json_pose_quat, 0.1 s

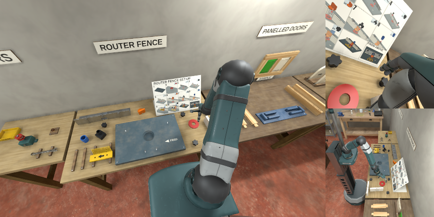R 530 -212 143, 0 0 -100, 90 -43 0, 96, tips 15 -12 123, 21 106 124, 4 106 125. Base. Camera 15 160 925, 62 -11 -78, -17 -99 0
{"arm": {"position": [0.530, -0.212, 0.143], "rotation": [0.001, 0.846, 0.533, -0.003], "gripper": 0.096, "thumb": [0.015, -0.012, 0.123], "index": [0.021, 0.106, 0.124], "middle": [0.004, 0.106, 0.125]}, "base": [0.000, 0.000, 0.000]}

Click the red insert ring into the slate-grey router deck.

{"arm": {"position": [0.525, -0.200, 0.089], "rotation": [0.001, 0.842, 0.539, -0.002]}}
